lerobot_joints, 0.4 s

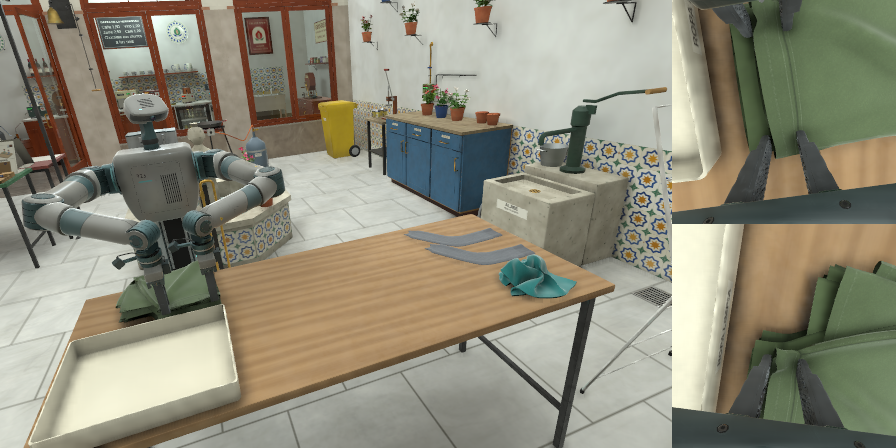R joints 94 12 -104 74 -78 81 -33, 666 -26 48, -9 0 -100, -99 -5 9, 36. L joints 89 25 -95 83 94 -87 -30, 660 123 48, -9 -1 -100, -100 -4 9, 35. Torso joints 612. Base. Camera 1851 146 728, -87 31 -39, 36 93 -7
{"right_j1.pos": 94.2, "right_j2.pos": 12.3, "right_j3.pos": -104.0, "right_j4.pos": 74.3, "right_j5.pos": -78.0, "right_j6.pos": 81.0, "right_j7.pos": -32.9, "right_grip.pos": 28, "left_j1.pos": 89.1, "left_j2.pos": 25.0, "left_j3.pos": -94.6, "left_j4.pos": 82.9, "left_j5.pos": 94.0, "left_j6.pos": -87.0, "left_j7.pos": -29.8, "left_grip.pos": 27, "t1.pos": 612.4, "forward.pos": 0.0, "left.pos": 0.0, "turn_left.pos": 0.0}

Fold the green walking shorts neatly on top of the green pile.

{"right_j1.pos": 94.4, "right_j2.pos": 12.7, "right_j3.pos": -104.3, "right_j4.pos": 76.1, "right_j5.pos": -78.6, "right_j6.pos": 80.6, "right_j7.pos": -31.4, "right_grip.pos": 24, "left_j1.pos": 89.0, "left_j2.pos": 25.3, "left_j3.pos": -94.7, "left_j4.pos": 84.2, "left_j5.pos": 93.8, "left_j6.pos": -87.0, "left_j7.pos": -28.9, "left_grip.pos": 23, "t1.pos": 611.9, "forward.pos": -0.1, "left.pos": 0.0, "turn_left.pos": 0.0}
